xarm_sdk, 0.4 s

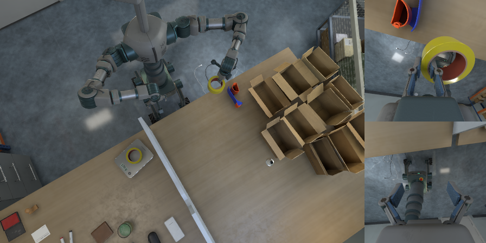R 388 -111 186, 0 -1 -100, 0 -100 1, 96. L 416 335 160, -1 0 -100, 30 -95 0, 18. Base. Camera 840 -150 1536, -20 9 -98, 44 90 0
right.set_servo_cartesian([387.8, -111.1, 186.4, 179.5, -0.3, 0.1])
right.set_gripper_position(850)
left.set_servo_cartesian([416.2, 334.7, 159.9, -179.9, 0.8, 17.6])
left.set_gripper_position(161)
base.move(0.0, 0.0, 0.0)

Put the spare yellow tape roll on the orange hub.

right.set_servo_cartesian([387.9, -111.3, 186.4, 179.6, -0.3, 0.1])
left.set_servo_cartesian([461.7, 362.7, 120.7, -179.9, 0.7, 6.1])
left.set_gripper_position(1)
base.move(0.1, -0.2, 0.0)
